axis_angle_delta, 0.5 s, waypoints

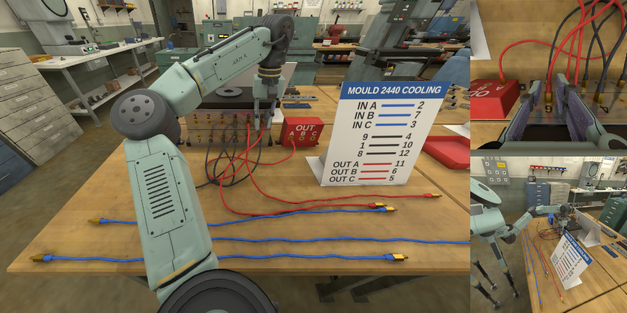R 686 -235 135, 0 0 -100, 25 97 0, 26. Base. Head -14 41. Camera 238 -21 405, 73 -19 -66, -25 -97 0

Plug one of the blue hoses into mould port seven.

position: -9.5 -0.4 3.9; rotation: -0.09 -0.05 -0.99 12.1
base: 0.0 0.0 0.0
head: 0.0 -0.1
